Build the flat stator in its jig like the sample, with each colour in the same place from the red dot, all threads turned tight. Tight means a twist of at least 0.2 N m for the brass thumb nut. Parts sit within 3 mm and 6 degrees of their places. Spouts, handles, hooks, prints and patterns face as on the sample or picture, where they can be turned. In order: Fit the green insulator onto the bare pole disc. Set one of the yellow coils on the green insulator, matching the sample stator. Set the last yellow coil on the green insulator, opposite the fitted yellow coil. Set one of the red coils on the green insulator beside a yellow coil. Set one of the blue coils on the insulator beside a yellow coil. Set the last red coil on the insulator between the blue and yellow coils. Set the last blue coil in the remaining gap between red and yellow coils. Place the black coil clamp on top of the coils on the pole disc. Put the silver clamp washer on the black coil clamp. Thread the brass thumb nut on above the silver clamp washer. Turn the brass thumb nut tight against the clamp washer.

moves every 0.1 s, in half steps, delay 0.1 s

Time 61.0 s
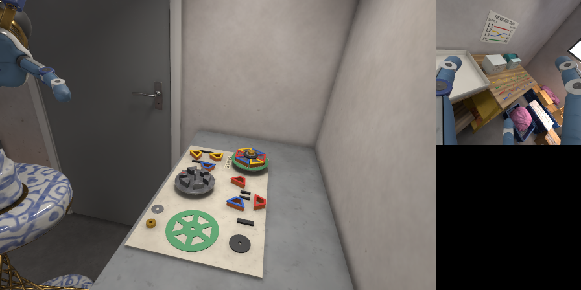C528 R438531315544524413411500455142t500418647i571541647m429541647e348514420

hold
B503503495
B511511483
B521520466
B531529451
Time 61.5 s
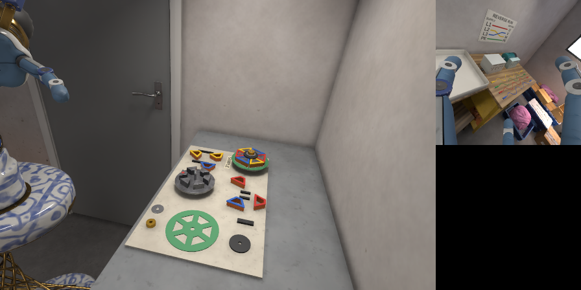C528 R438531315541524412409500458142t500418647i571541647m429541647e350514422

B538535440
B543539433
B544540432
B542538435
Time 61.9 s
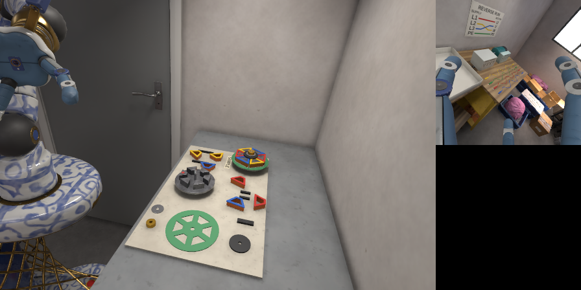C528 R441531317521524405402500478142t500418647i571541647m429541647e379514441

B536533443
B528525455
B518517471
hold
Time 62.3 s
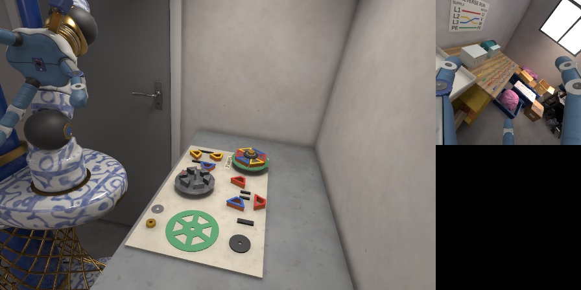C528 R443531318509524403400500491142t500418647i571541647m429541647e396514448

hold
hold
hold
hold
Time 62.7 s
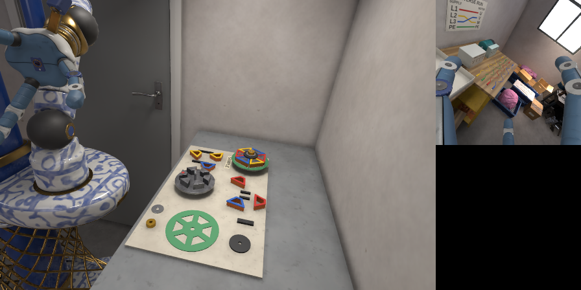C528 R443531317508524403400500492142t500418647i571541647m429541647e399514449

hold
hold
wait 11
R502500499
R507502497500498496500
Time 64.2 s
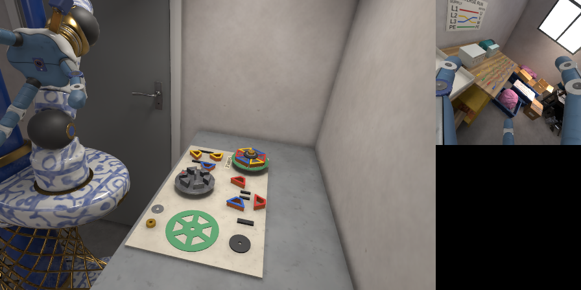C528 R443531317508524403400500492142t500418647i571541647m429541647e399514449

R517506493502498488500e494490485
R526510489504496483500e490484476
R533514486506494478500e492482469
R542520487507492475500e492480464
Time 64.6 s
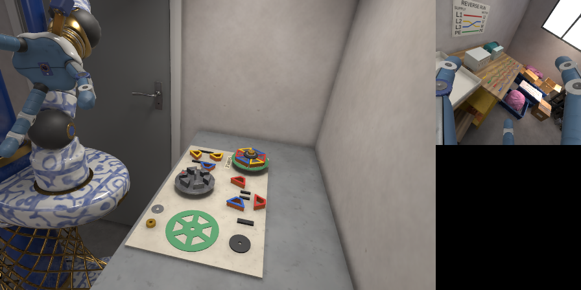C528 R448532316512525404401510490142t500418647i571541647m429541647e398512446

R548530491509488479500e482478456
R555542497509482485500e472476447
R564556504511476489500e469476439
R575564515512470493500e473476433
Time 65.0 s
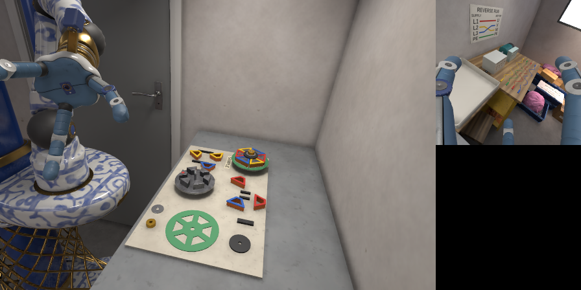C528 R459540315526529408405524481142t500418647i571541647m429541647e394507437

R583562529511464495500e474480437
R585562545511458500500e479486444
R586570562512454504500e486488445
R583582576516454507500e493490445
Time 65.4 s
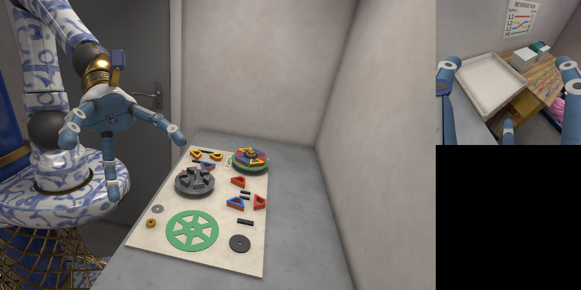C528 R477554323550535421414529458142t500418647i571541647m429541647e389503423

R575592588520454511500e502492447
R574590608530454509500e508494451
R572578628544458508500e511494459
R558570638552464511500e514496466
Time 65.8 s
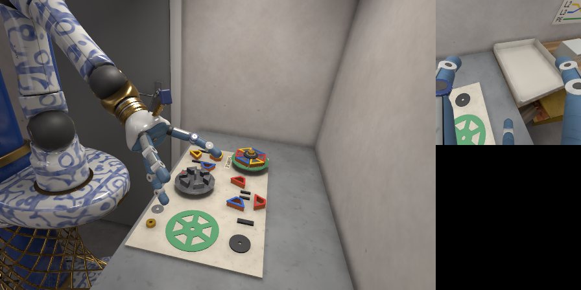C528 R497576348571554454432536437142t500418647i571541647m429541647e390501410

R537566632551474518500e517498472
R515562615543482526500e518500475
R497556592534490529500e520500481
R488550576525496531500e520500485
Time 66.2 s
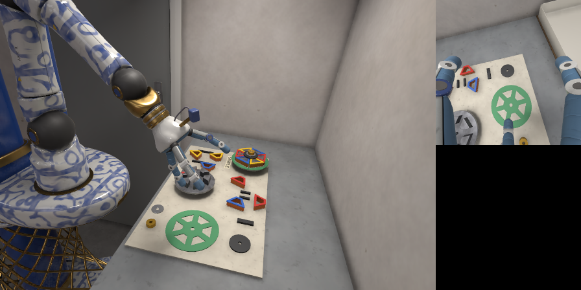C528 R501590374564575484433545440142t500418647i571541647m429541647e395501405

R483542559518500529500e519500488
R480532541510502524500e517500493
R483524526506502519500e514500497
R487516516503502514500
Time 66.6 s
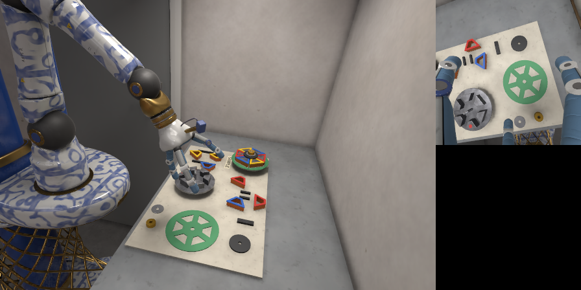C528 R497598384551586491426538444142t500418647i571541647m429541647e397501403

R493508509503502507500
R497502503502502504500
hold
hold
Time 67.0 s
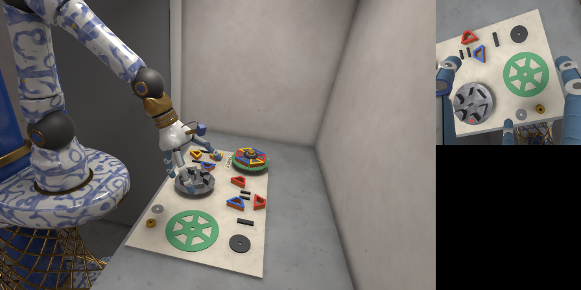C528 R495600385546588491423535446142t500418647i571541647m429541647e399501403

R500500500
R500502500t500502500i498499500m502499500
R500510496498496505500t500508500i493496500m507496500
R502520488498492512500t500512500i490494500m510494500
R506530483499488518500t500511500i491495500m509495500
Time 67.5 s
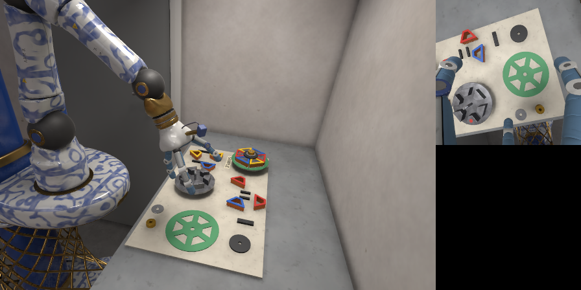C528 R495601385544590492424532444136t500424647i566538647m434538647e402501402

R505532481499488520500t500508500i491495500m509495500
R505534481499488518500t500506500i491495500m509495500
R504534483499488518500t500505500i491495500m509495500
R504536483499488518500t500505500i491495500m509495500
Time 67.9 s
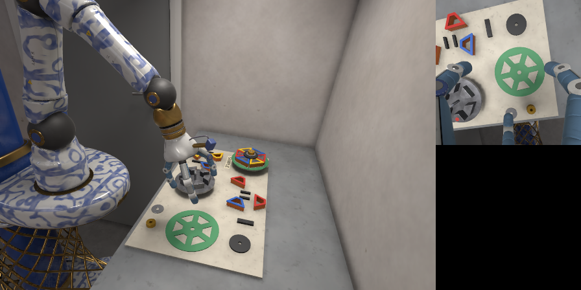C528 R496607381533594494425523438114t500434647i556532647m444532647e410502400

R505536485500490515500t500507500i491495500m509495500
R503536486500490515500t500508500i491494500m509494500
R503536486500488515500t500508499i490494499m510494499
R504536488500488515500t500508500i490494496m510494496
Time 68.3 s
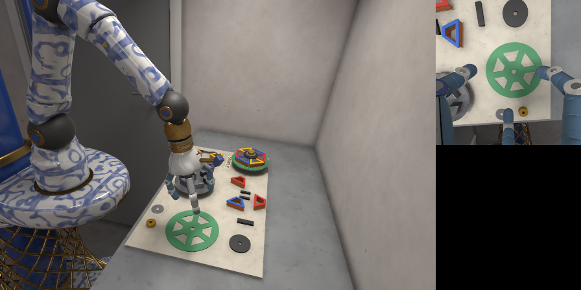C528 R497615378522598496428513432092t500442647i545526647m455526647e421505397

R504536490502490514500t500508500i490494491m510494491
R501538493502490514500t500508500i494497494m506497494
R501538493502490514500t500510495i496498494m504498494
R502538495501490513500t500512491i498499496m502499496
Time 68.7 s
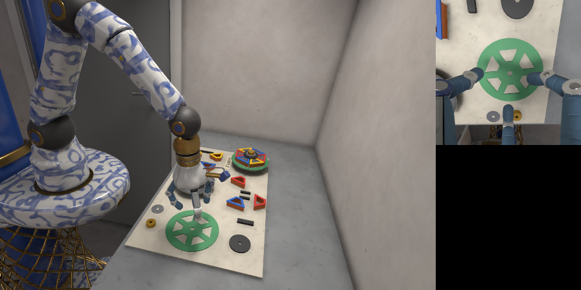C528 R497624376511599499433506426066t500452647i533519640m467519640e430509393

R503538497501490513500t500508495i496498497m504498497
R501530497502492510500t500508501i489494495m511494495
R501520497500496506500t500500499i500500499m500500499
Rt500502496i501500500m499500500
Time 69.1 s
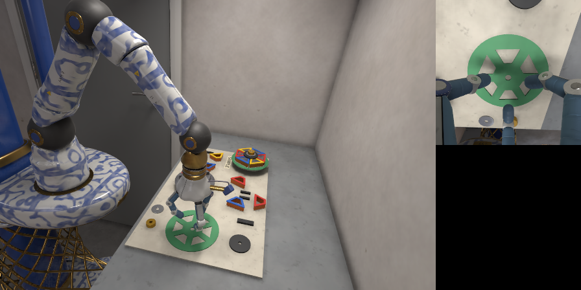C528 R497632375501600500438501421050t500464641i527516635m473516635e439514391

R498502501t500500495i505503501m495503501
Rt500499498i503502501m497502501
R500500500t500499499
hold
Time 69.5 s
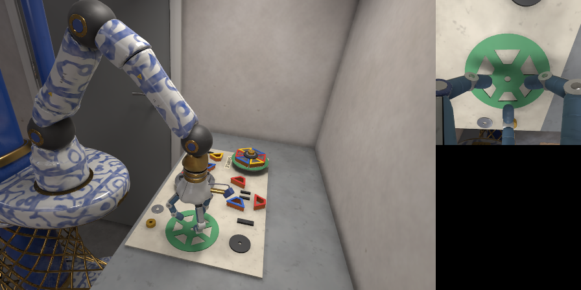C528 R497633375500600500438500421052t500465637i529517635m471517635e440515391

R500510500
R499522503
R499530503502498499500
R500532500
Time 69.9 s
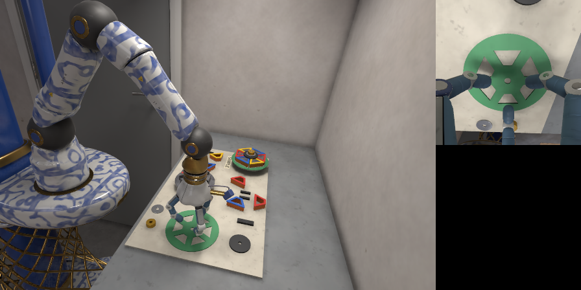C528 R497635375500600500438500421054t500465636i530517636m470517636e441516391

R500526500
R500520500
R500510500
Rt500501499
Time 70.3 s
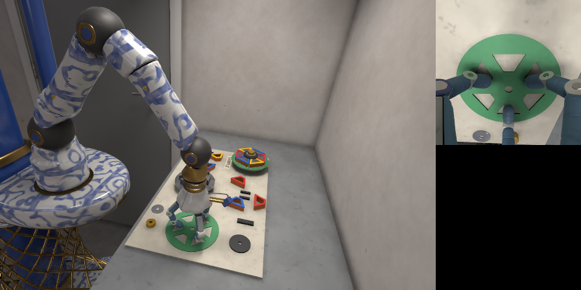C528 R497641375501600501439501421054t500465636i530518636m470517636e444518389

hold
Rt500501500
Rt500501500i498499498m502499498
Rt500505497i496498497m505498497
hold
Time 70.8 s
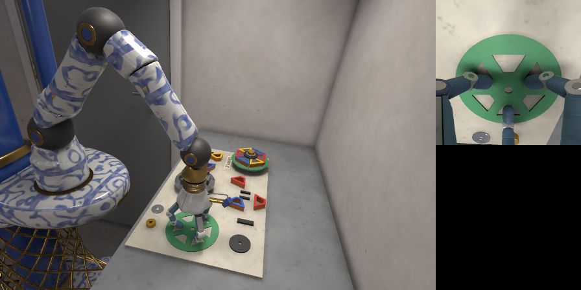C528 R497641375501600501439501421050t500467634i529517634m472516634e444518389

Rt500502499i499500500m500500499
Rt500502500i494496498m506496498
Rt500503500i493496498
Ri494496497m506496497
R500496500t500504499i493496497m507496497
R500492500t500505498i492496496m508496496
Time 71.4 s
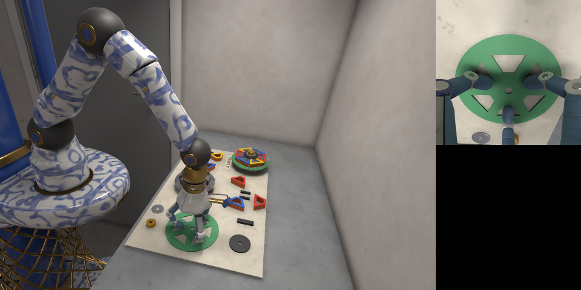C528 R497641375501600501439501421050t500467634i529516634m472516634e444518389

R500480500t500506498i491495496
R501468502m509495496
R499446509t500507497i490495495m510495495
R499428518t500508497i489494495m511494495
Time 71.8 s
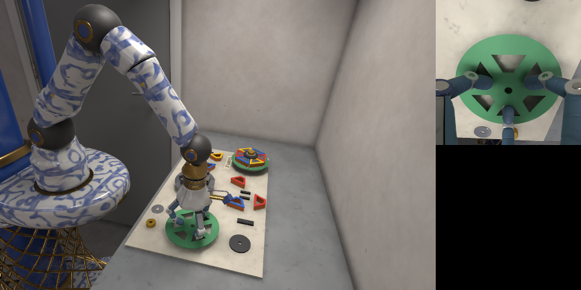C528 R497636376501600501439501421050t500467635i529516634m472516634e440515391

R498422542500498500500i488494494m512494494
R497432566501494502500t500509496i487493494m512493494
R496454586501492502500
R496476597500492500500t500510495i486493493m514492493
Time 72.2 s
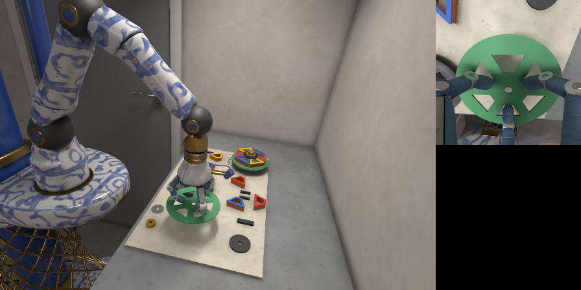C528 R497622384501600501441501419049t500467635i529516634m472516634e433510396

R496492601500492500500t500511495i485492492m515492492
R495498604500492500500
R497500603503492501500t500512494i483491491m516491491
R497500598503492501500
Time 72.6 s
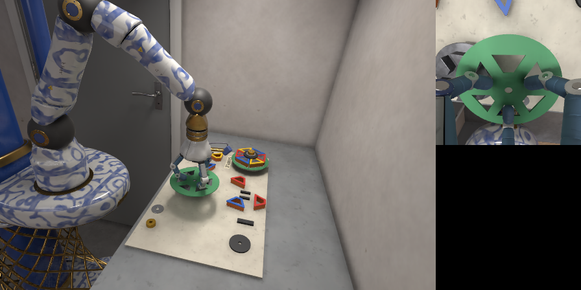C528 R495619406501600500446500416049t500467635i529516634m472516634e430508403

R496504581502494499500t500513494i482490490m518490490
R496508560500496500500
R498512531t500514493i480490489m519490489
R500514511502498499500
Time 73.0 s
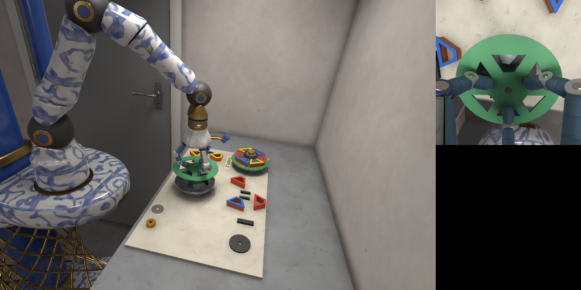C528 R494620424500600500450500413049t500467635i529516634m472516634e431509409

R500510500t500516492i479489488m520489488
Ri478488487m521488488
hold
R500498500t500517491i477488486m522488486
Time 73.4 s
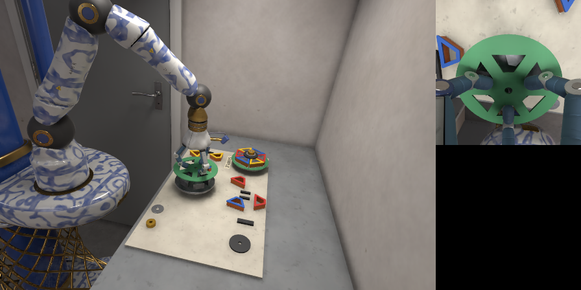C528 R495622425500600501450501413049t500467635i529516634m472516634e432509409

Rt500518491m523487486
hold
R500502500
R497506499502502499500
R497512499
R498514501502500499500
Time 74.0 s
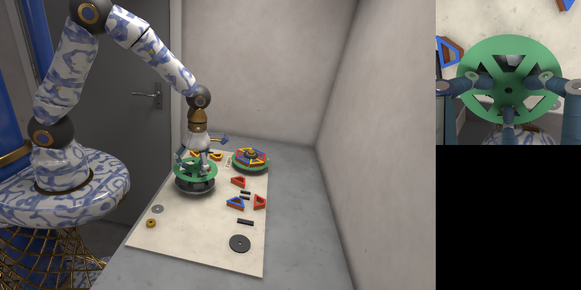C528 R494623425501600502450502414049t500468635i529516634m472516634e432509409

R498518501
R500518500
R500516500
R500514500
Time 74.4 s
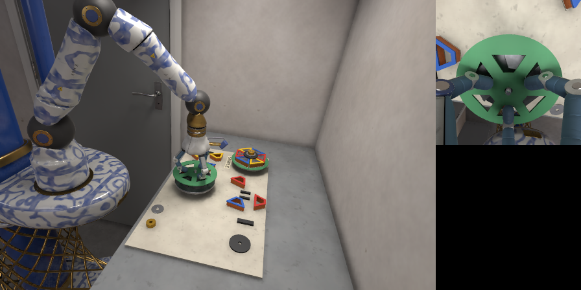C528 R494627425501600503450503413049t500468635i529516634m472516634e434511409

R500510500
hold
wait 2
Rt500510495i486493493m514492493
R499496498t500501500i498499500m502499500
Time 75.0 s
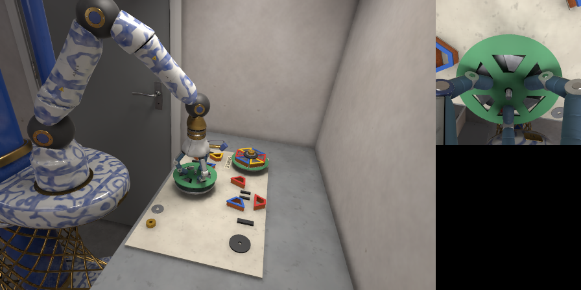C528 R494628425501600503450503413049t500468635i529516634m472516634e435511409

R499490498t500499501i501500501m499500501
R498482501i502501502m498501502
R500474500t500497503i503502503m497502503
R500470500t500496504i504502505m496502505
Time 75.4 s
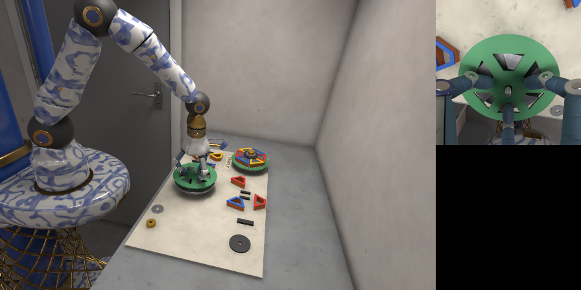C528 R494626425501600503450503413051t500467636i529517635m471516635e434510409

R500480500m497502504
Ri501501502
Rt500499500
hold
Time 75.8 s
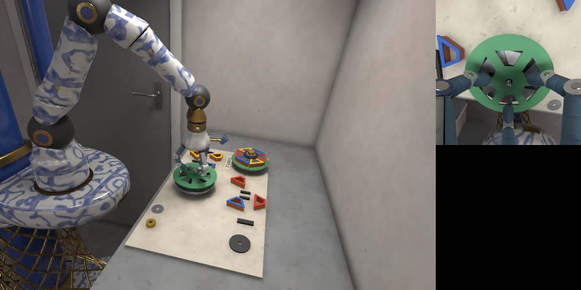C528 R494622425501600503450503413059t500463640i533519639m467519639e431509409

hold
Rt500490503i509505504m491505504
Rt500465504i530517505m470517505
Rt500441495i549528497m451528497
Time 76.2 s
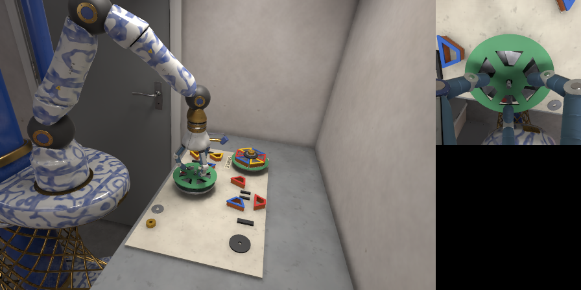C528 R494622425501600503450503413064t500461640i535520640m465520641e432509409

Rt500443486i548528488m453528488
Rt500464484i535520483m465520483
Rt500485490
Rt500490492
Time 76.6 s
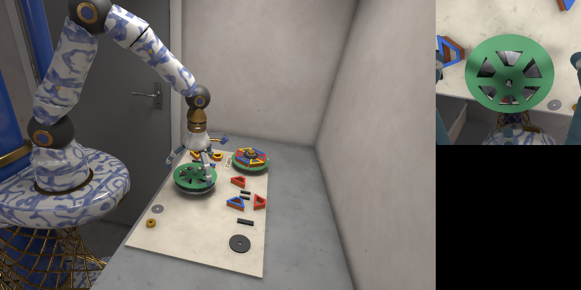C528 R494622425501600503450503413142t500401635i588551635m412551635e432509409

Rt500495495
R500502500t500514511i497498502m503499502
R500508500t500511509i492495506m509495506
R500516500498500501500t500510508i489494509m512494509
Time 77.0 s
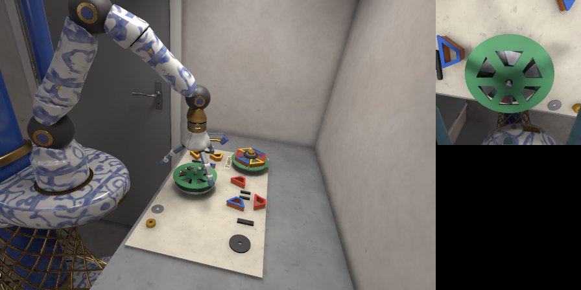C528 R494623425501600503450503413142t500399635i591552632m407554630e432510409

R500522500t500509506i489494508m511494508
R500522500498500501500t500513508i492496506m509494507
R499516498t500512507i490495506m510494507
R499510498t500510504i489494506m510494507
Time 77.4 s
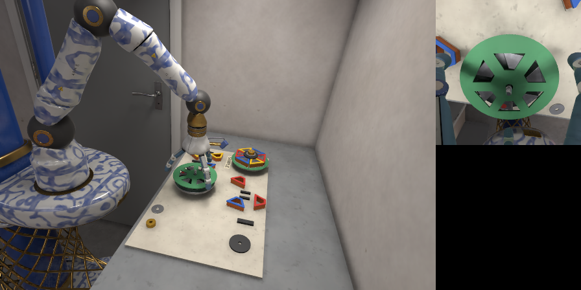C528 R494627425500600502450502413142t500410642i581546640m418547639e434511409

R500506500t500507502i490494505m510495506
Rt500505501i492495503m509495504
Rt500499500i496497503m506497503
Rt500510503i481489506m520488506
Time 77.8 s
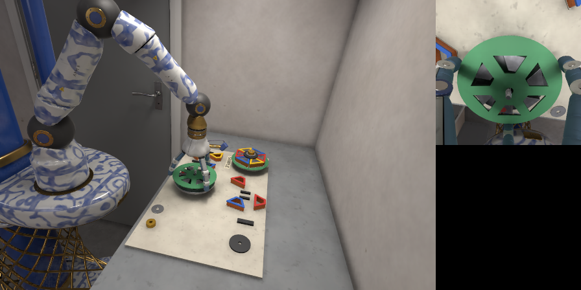C528 R494628425500600501450501413142t500419646i572542645m428542645e435511410

Rt500523505i466481507m534481507
Rt500528505i461479506m537479506
Rt500525505i464480506m535482506
Rt500521504i467481506m532483506
R500502500500504500500t500519504i470483506m529485506
R500500500500516500500t500518504i472484506m528486506
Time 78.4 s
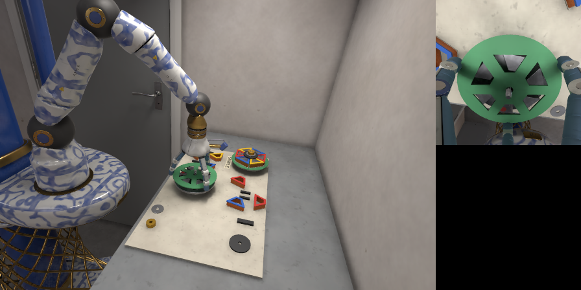C528 R494628425500600501450501414142t500420647i571541646m429540646e435511410

R500498500500526500500t500517504i473485506m526487506
R500498500500526500500i474485506m525487506
R501498502500520500500t500516504i475486506m524488506
R501498502500512500500
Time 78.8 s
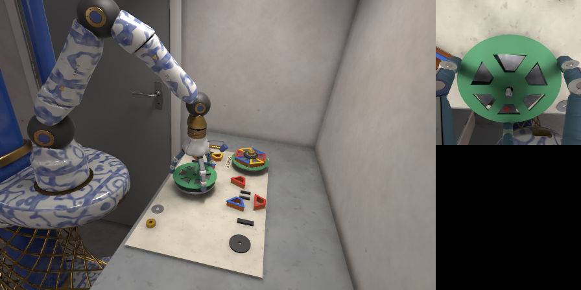C528 R494628425500600501436501423142t500420647i571540646m429540646e435511411

R500498500i476486506m523489506
hold
hold
R500502500
R500504500
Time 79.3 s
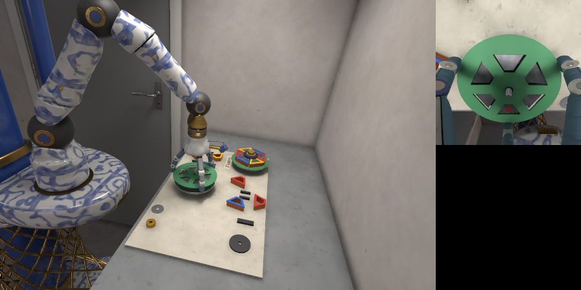C528 R494628425500600501433501425142t500420647i572540646m429540646e435511411

R500508500
R500512500
R500516500
R500518500
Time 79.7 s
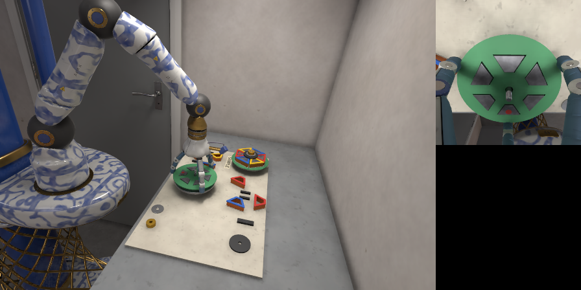C528 R494630425500600501434501425142t500420647i572540646m429540646e436512411

R500516500
R500512500
hold
hold
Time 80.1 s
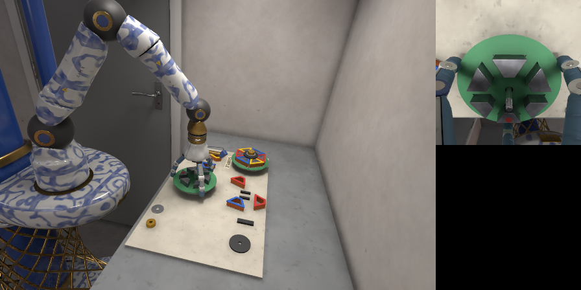C528 R494633425500600501433501425142t500420647i572540646m429540646e438513412

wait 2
R500500500t501512503i482490505m516492505
R500502500t500504501i494497502m505497502
Rt500499500i501500500m499500500
R500498500t500499500i501500500m499501500
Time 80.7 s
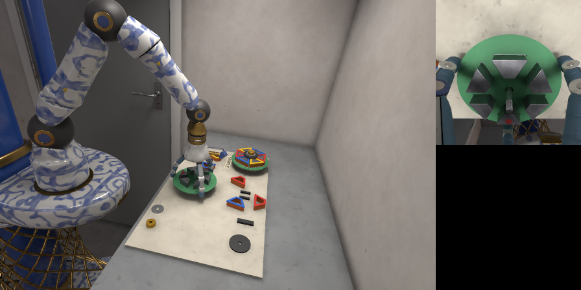C528 R494634425500600501433501425142t500419646i572541645m428540646e438513412

R500488500t500498500i501501500m499501500
R500480500t500498500i501501500m499501500
R499472498t500495498i504502498m496502498
R499468498t500490494i507505495m492505494
